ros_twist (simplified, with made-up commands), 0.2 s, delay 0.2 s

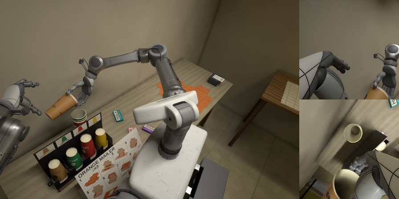R 652 -127 457, 16 97 -20, -3 -20 -98, 74, tips 12 8 134, 25 99 135, 7 98 135, -11 96 132. L 615 51 610, 8 -61 -79, -73 50 -46, 104, tips 9 10 133, 26 -112 135, 7 -112 136, -11 -44 71. Base. Camera 18 325 1164, 28 -67 -69, -87 -48 12

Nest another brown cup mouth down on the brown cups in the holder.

right_twist: {linear: {x: -0.052, y: 0.064, z: 0.024}, angular: {x: 1.22, y: -0.13, z: -0.06}}
right_gripper: {position: 0.059}
right_thumb: {thumb_x: 0.000, thumb_y: 0.000, thumb_z: 0.000}
right_index: {index_x: 0.000, index_y: 0.000, index_z: 0.000}
right_middle: {middle_x: 0.000, middle_y: 0.000, middle_z: 0.000}
right_ring: {ring_x: 0.000, ring_y: 0.000, ring_z: 0.000}
left_twist: {linear: {x: 0.000, y: 0.000, z: 0.000}, angular: {x: 0.00, y: 0.00, z: 0.00}}
left_gripper: {position: 0.103}
left_thumb: {thumb_x: 0.000, thumb_y: 0.000, thumb_z: 0.000}
left_index: {index_x: 0.000, index_y: 0.000, index_z: 0.000}
left_middle: {middle_x: 0.000, middle_y: 0.000, middle_z: 0.000}
left_ring: {ring_x: 0.000, ring_y: 0.000, ring_z: 0.000}
cmd_vel: {linear: {x: 0.000, y: 0.000}, angular: {z: 0.00}}
